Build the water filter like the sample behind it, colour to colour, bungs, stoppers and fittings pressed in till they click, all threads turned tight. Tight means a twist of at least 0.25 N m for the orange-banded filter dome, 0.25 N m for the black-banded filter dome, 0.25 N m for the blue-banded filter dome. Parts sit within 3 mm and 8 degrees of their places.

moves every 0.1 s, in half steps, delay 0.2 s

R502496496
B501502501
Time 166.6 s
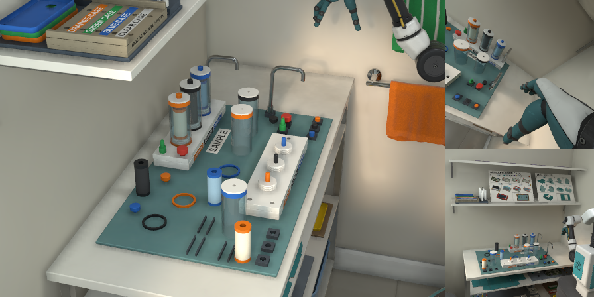C531 R583698745500600500406500534096t515488623i521606624m504606625r487607622l472604602e645711710

B503507502
B505515504
B508523506
B511530508
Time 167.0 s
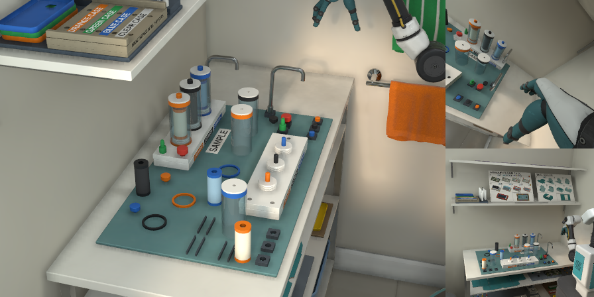C531 R581698743500600499406500534096t515488623i521606624m504606625r487607622l472604602e642711707

B514536510
B516542511
B518548513
B519554514
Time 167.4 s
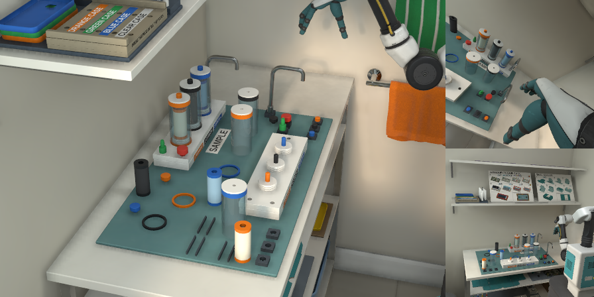C531 R567698726500600500405500531096t515488623i521606624m504606625r487607622l472604602e630711693

B521558516
B522561516
B523564517
B524566518
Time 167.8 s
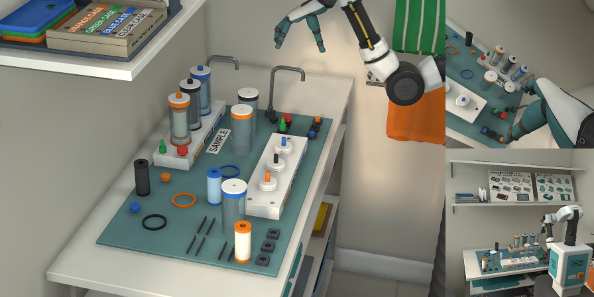C531 R548698699500600500404500527096t515488623i521606624m504606625r487607622l472604602e612711669

B525567519
B524567518
B524567518
B524565517
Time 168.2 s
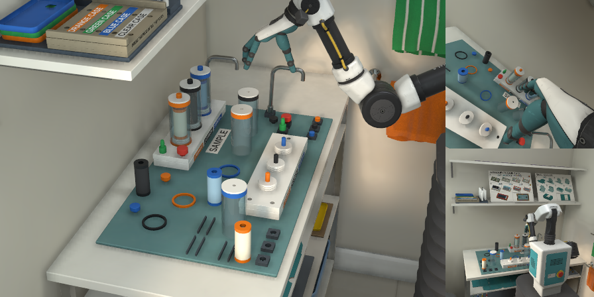C531 R526698666501600500402501521096t515488623i521606624m504606625r487607622l472604602e592711640

B523564517
B521560516
B520555515
B519550514
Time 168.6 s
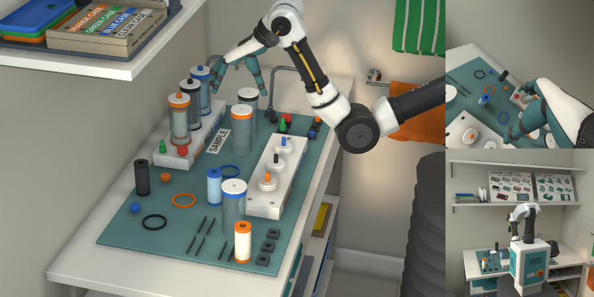C531 R507698634501600500401501516096t515488623i521606624m504606625r487607622l472604602e575711612

B517546513
B515540511
B512534509
B510527507
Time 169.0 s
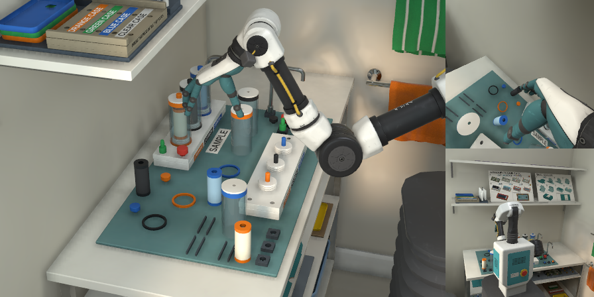C531 R494698610501600500401501513096t515488623i521606624m504606625r487607622l472604602e563711590

B507520505
B505512503
hold
hold
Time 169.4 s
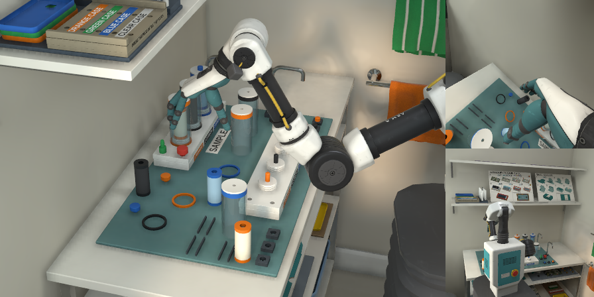C531 R489698598501600500401501511096t515488623i521606624m504606625r487607622l472604602e558711580

hold
hold
hold
hold
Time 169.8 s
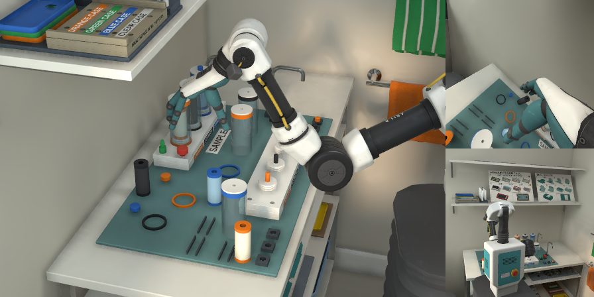C531 R489698600500600499401500511096t515488623i521606624m504606625r487607622l472604602e558711580

Rm500499500
Ri498500500m500485500r500492501l500499501
Ri496500500m500453485r500462496l502480507
Ri495500500m501444465r502437471l505448499
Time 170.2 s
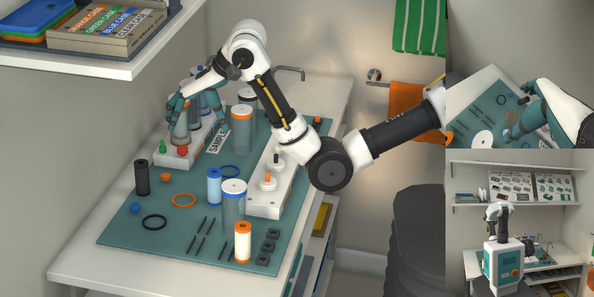C531 R489698599500600500401501511096t515488623i521606624m504603625r487605622l472604602e558711580

Ri496500500m502456453r502445450l507437472
Rm502481463r502471450l505456452
Rr501494474l502485459
Rm501499493l500500480
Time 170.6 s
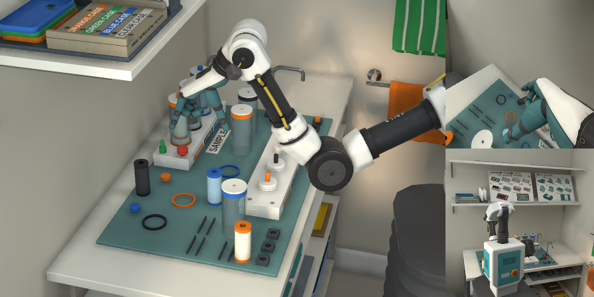C531 R489698599500600500401500511073t515488623i516605624m505546586r489541585l478544592e558711580

Rr501500498
R503502503t500511501i500484500r500500496l501500498
R506510511i500483499
R509524528500502500500t500513501i500485496
